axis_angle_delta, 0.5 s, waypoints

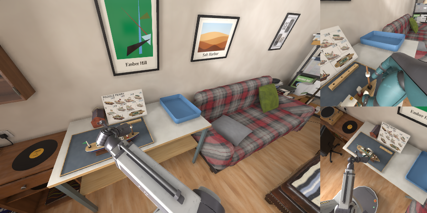R 622 229 235, 62 21 -75, 32 -95 0, 21, tips 15 20 122, 16 76 123, 6 36 87, -9 31 78, -19 32 70. Base. Camera 36 144 812, 77 -26 -58, -32 -95 0

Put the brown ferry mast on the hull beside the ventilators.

position: -1.6 3.9 1.4; rotation: -0.16 -0.75 0.64 0.2; gripper: 3.2; thumb: 0.0 -0.7 0.0; index: 0.0 0.7 0.0; middle: 0.0 0.0 0.0; ring: 0.0 0.0 -0.1; little: 0.0 0.1 0.1
base: 0.0 0.0 0.0
